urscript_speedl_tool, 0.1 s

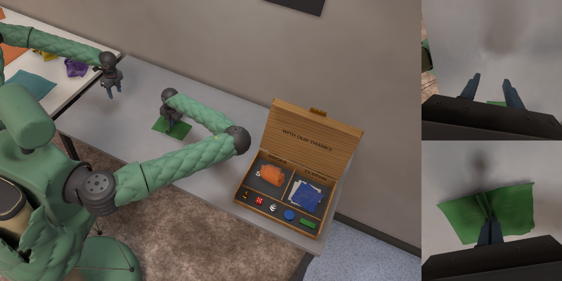R -153 1433 1263, 0 100 0, 89 0 -46, 3. L -448 1296 1352, 0 100 0, 57 0 82, 50. Base. Camera 2258, 3 78 63, 100 -4 0

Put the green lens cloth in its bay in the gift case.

speedl(in_tool([-0.005, 0.003, -0.150, 0.00, 0.00, 0.00]), a=5) # right
rq_move(253) # right
speedl(in_tool([0.000, 0.000, 0.000, 0.00, 0.00, 0.00]), a=5) # left
rq_move(139) # left
set_base([0.000, 0.000, 0.00])
